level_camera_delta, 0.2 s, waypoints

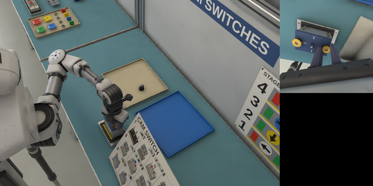R -110 1055 676, 0 100 0, 84 0 -54, 21. Base. Camera 1153, 0 77 63, 100 0 0

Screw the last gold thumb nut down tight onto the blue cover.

R499501500500544500491 B500500500
